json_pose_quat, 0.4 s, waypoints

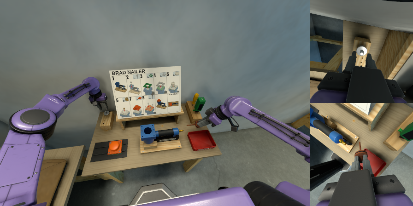R 419 -321 954, 21 36 -91, 71 -70 -12, 13. L 671 292 900, 0 0 -100, 0 -100 0, 32. Base. Camera 130 -11 1469, 68 -9 -72, -14 -99 0
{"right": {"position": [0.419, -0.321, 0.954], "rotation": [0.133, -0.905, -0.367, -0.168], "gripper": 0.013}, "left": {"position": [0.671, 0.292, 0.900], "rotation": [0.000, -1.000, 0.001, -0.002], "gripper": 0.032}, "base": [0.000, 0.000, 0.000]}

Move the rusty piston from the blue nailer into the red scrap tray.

{"right": {"position": [0.373, -0.399, 0.872], "rotation": [0.164, -0.817, -0.476, -0.280], "gripper": 0.000}}
